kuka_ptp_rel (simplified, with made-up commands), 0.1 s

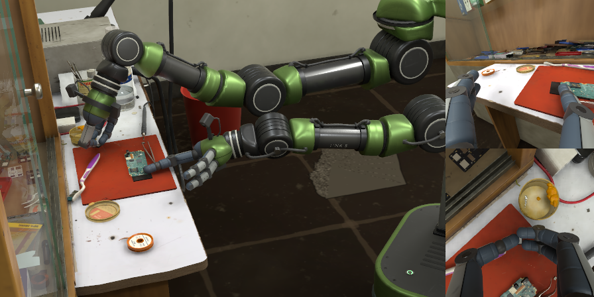R joints 39 82 42 13 -89 129, 667 -719 768, -6 -34 -94, -98 -14 12, 0, tips 0 -9 130, 12 5 129, -12 10 131. L joints -51 77 22 19 -20 62, 720 -476 781, 95 -31 -4, -32 -92 -23, 126, tips 0 75 145, 12 -74 147, -12 -74 147. Torso joints 104. Camera 1702 281 1493, -74 -48 -47, -51 86 -5

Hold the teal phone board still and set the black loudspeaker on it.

R: PTP_REL {A1 -1.38, A2 -1.56, A3 3.84, A4 -0.87, A5 -2.41, A6 0.94}
L: PTP_REL {A1 0.05, A2 -0.44, A3 0.94, A4 -0.27, A5 -0.49, A6 0.30}
